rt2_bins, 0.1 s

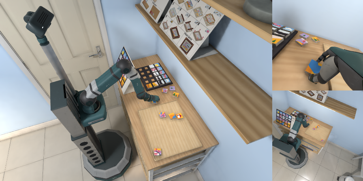R 590 28 16, 15 31 -94, 91 -42 1, 29, tips 15 16 124, 15 77 125, 7 43 67. Base. Camera 178 -784 1227, 19 62 -76, 93 -35 -6

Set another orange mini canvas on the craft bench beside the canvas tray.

0 128 128 128 111 132 152 216 128 128 128 128 128 128 128 128 128 128 128 128
